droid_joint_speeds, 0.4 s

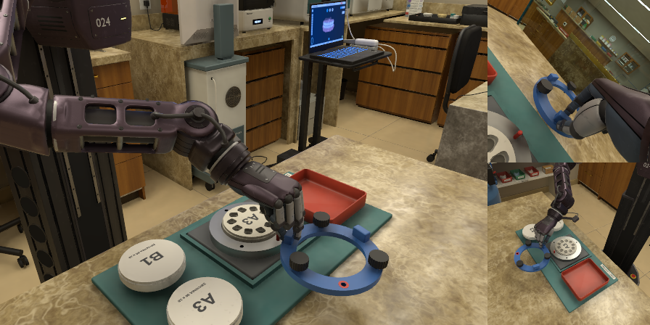R joints 44 51 -64 95 10 -47 67, 587 -238 89, 32 -3 -95, 95 -4 32, 2, tips 13 29 105, 13 48 106, 5 38 53, -8 36 47, -18 35 43. Torso joints 780. Base. Camera 699 -678 427, -34 82 -45, 92 39 0

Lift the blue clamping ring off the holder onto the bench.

[0.10, -0.37, 0.11, -0.40, -0.12, -0.39, 0.15, 1.00, 0.000, 0.000, 0.000, 0.000, 0.000, 0.000, 0.000, 0.000, 0.000, 0.000, 0.000, 0.000, 0.000, 0.000, 0.000, 0.000, 0.000, 0.000, 0.000]
